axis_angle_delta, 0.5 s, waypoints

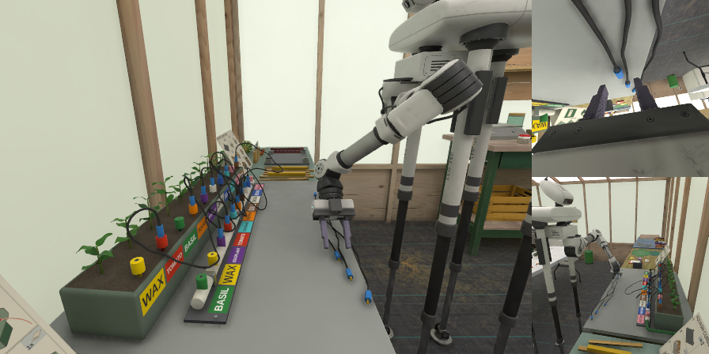R 501 343 39, -4 70 -71, -100 -6 0, 46. Base. Camera 630 975 413, 9 -96 -28, -100 -8 -2

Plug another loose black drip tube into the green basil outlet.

position: 0.2 -0.2 -1.6; rotation: 0.22 0.14 0.97 1.3; gripper: 2.1
